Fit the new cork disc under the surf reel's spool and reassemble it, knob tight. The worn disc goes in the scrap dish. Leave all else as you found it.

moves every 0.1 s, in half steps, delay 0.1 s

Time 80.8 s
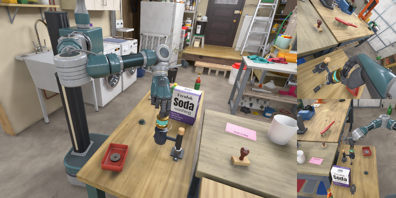C529 R519591386498600499506499400023t516527624i523566625m506565625r490543556l478541551e443546377

Rt499512497
hold
Rt499508499i500496499m500496499
Rt500502500i500499500m500499500
R498502503t500499500i500501500m500501500
Rt500498500i500502500m500501500
R499500502t500498500i500502500m500502500
R499492502501500498500t500497500i500502500m500503500
R503484500501500496500t500494500i500506500m500508500r500499502l500499501
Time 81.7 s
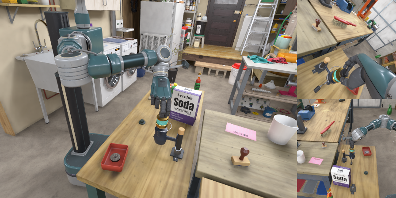C529 R519591386498600499506499400027t516525625i523568626m506567625r490543556l478541551e443546377

R511480496t499495500r500497503l500498505
R520482493r500499505l500499504
R525490486r500499503l500499503
R521496478r500501505l501499504
R509498472r500499505l501499504
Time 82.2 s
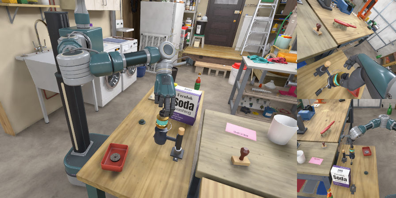C529 R523588384499600500506500400039t516520625i524574626m506575625r490541560l478540555e445545378

R500498470r500499505l501500504
R492498474501496498500
R487498480500494500500m501500500
R484498485498492499500
R480498490498492499500
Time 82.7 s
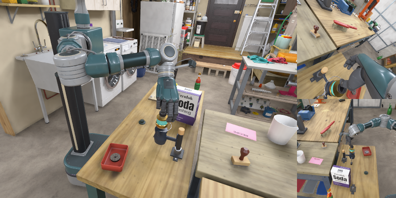C529 R523588376499600500509500400039t515520625i524574626m506575625r490540566l479539559e440545376

R477498498500494500500
R479498504500494500500
R483498512500492500500t498499500
R485500516500492500500
R490500520500492500500
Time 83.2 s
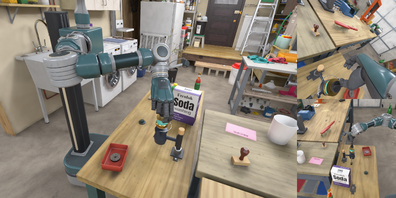C529 R518588376500600500516500401037t516522624i524574626m507575625r490540566l479539559e435545374

R496500522500492500500t498496500
R500500520500492500500t499495500
R504500518500492500500
R508500516500492500500t500495500
R511500516500494500500
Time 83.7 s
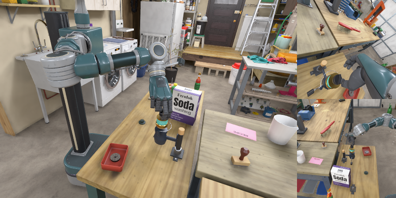C529 R518588381500600500523500403038t513521624i524574626m507575625r490540566l479539559e435545374

R516498512500494500500t501495501
R518498509498492499500t503495501
R517498500498492499500
R514500495500494500500t504500500
R512500491500494500500t504502500
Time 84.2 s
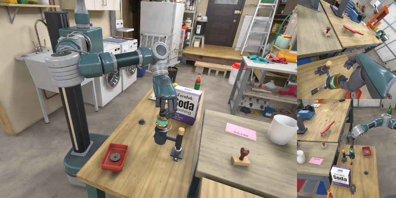C529 R522588382500600500530500405045t513514625i524574626m507575625r490540566l479539559e438545375

R508498489498492499500t504504500
R505498486498492499500t503506500
R501500486500494500500t502507500
R494500488500494500500t500508500
R488500489498492499500t499507499
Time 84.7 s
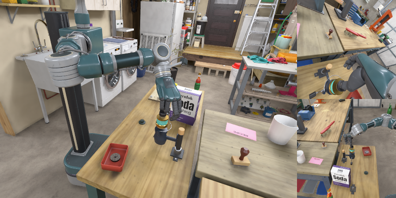C529 R524588379499600500536500407043t518516625i524574626m507575625r490540566l479539559e436545374

R486500492498492499500t497506499
R484500498500492500500
R483500502500492500500t496502500
R484498508500492500500t496500500
R488498513500492500500t496498500
